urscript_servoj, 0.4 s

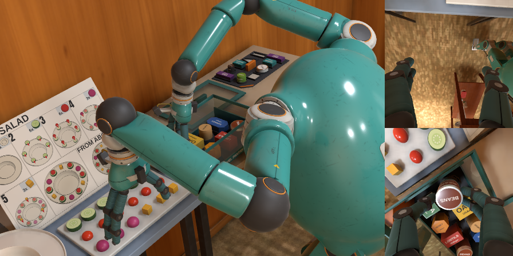R joints 140 13 -101 88 110 -58 127, 393 185 89, 17 10 -98, 86 -51 10, 44, tips 0 -31 145, 12 30 147, -12 30 146. L joints -65 63 106 111 -69 115 -101, 105 577 254, 0 0 -100, -1 -100 0, 126, tips 0 75 145, 12 -74 147, -12 -74 147. Torso joints 434. Base. Camera -556 1028 960, 60 -58 -55, -74 -66 -12
servoj([2.4417, 0.2330, -1.7627, 1.5315, 1.9238, -1.0207, 2.2186]) # right
rq_move(165) # right
set_thumb([0.000, -0.031, 0.145]) # right
set_index([0.012, 0.030, 0.147]) # right
set_middle([-0.012, 0.030, 0.146]) # right
servoj([-1.1362, 1.1025, 1.8506, 1.9439, -1.2084, 2.0055, -1.7586]) # left
rq_move(0) # left
set_thumb([0.000, 0.075, 0.145]) # left
set_index([0.012, -0.074, 0.147]) # left
set_middle([-0.012, -0.074, 0.147]) # left
set_torso([0.434])
set_base([0.000, 0.000, 0.0000])

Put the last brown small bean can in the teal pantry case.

servoj([2.4292, 0.2143, -1.7646, 1.4887, 1.9356, -1.0504, 2.1865]) # right
rq_move(195) # right
set_thumb([0.000, -0.019, 0.142]) # right
set_index([0.012, 0.020, 0.144]) # right
set_middle([-0.012, 0.021, 0.145]) # right
set_base([0.000, 0.000, 0.0001])
